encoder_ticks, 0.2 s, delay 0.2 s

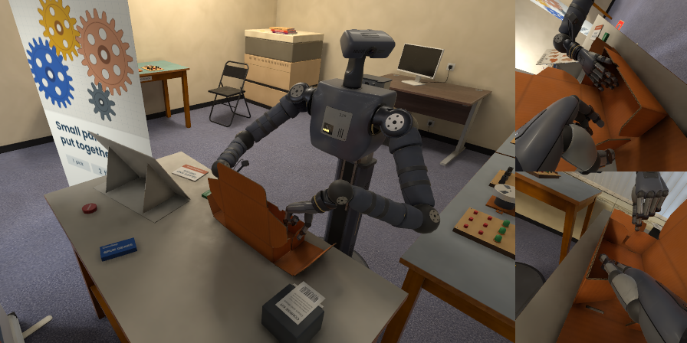R joints 42 31 -49 83 88 -79 -48, 474 -96 809, -25 6 -97, 7 100 5, 19, tips 59 103 74, 26 141 101, 4 133 118, -15 129 111, -40 123 85. L joints 28 40 -29 113 65 -70 -48, 505 146 895, 36 0 -93, -13 99 -6, 25, tips 14 -17 124, 15 -71 126, 6 -43 70, -10 -40 60, -22 -40 55. Torso joints 687. Base. Camera 1130 635 1559, -60 -64 -49, -74 67 3
2521,2400,1490,2994,3055,1153,1498,19,59,103,74,26,141,101,4,133,118,-15,129,111,-40,123,85,2363,2501,1716,3337,2788,1249,1502,25,14,-17,124,15,-71,126,6,-43,70,-10,-40,60,-22,-40,55,687,0,0,2048

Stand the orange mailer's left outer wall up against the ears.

2523,2388,1481,2962,3054,1144,1492,18,56,104,75,26,143,97,4,133,118,-15,129,111,-40,123,85,2391,2543,1798,3252,3026,1179,1435,26,14,-18,125,15,-75,125,6,-43,74,-10,-41,63,-22,-40,58,687,0,0,2048
